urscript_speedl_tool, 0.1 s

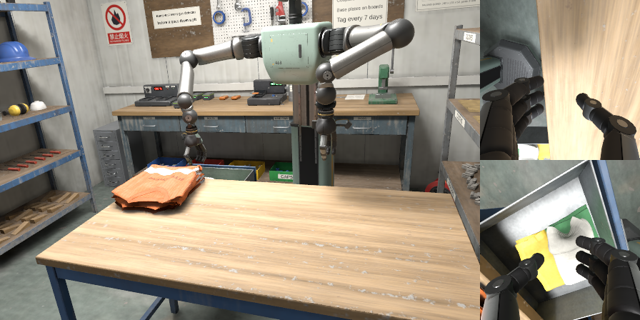R -282 621 1812, 0 100 -1, 66 1 75, 45, tips 0 -32 145, 23 31 147, 0 30 147, -23 30 146. L 302 485 1386, 0 100 0, -41 0 -91, 45, tips 0 32 145, 23 -31 147, 0 -31 146, -23 -31 147. Base. Camera 1449, -3 33 94, 100 8 0

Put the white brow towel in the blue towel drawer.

speedl(in_tool([0.008, -0.028, 0.058, 0.05, -0.01, -0.52]), a=5) # right
rq_move(165) # right
set_thumb([0.000, 0.000, 0.000]) # right
set_index([0.000, 0.000, 0.000]) # right
set_middle([0.000, 0.000, 0.000]) # right
set_ring([0.000, 0.000, 0.000]) # right
speedl(in_tool([0.000, 0.000, 0.000, 0.00, 0.00, 0.00]), a=5) # left
rq_move(164) # left
set_thumb([0.000, 0.000, 0.000]) # left
set_index([0.000, 0.000, 0.000]) # left
set_middle([0.000, 0.000, 0.000]) # left
set_ring([0.000, 0.000, 0.000]) # left
set_base([0.000, 0.000, 0.00])
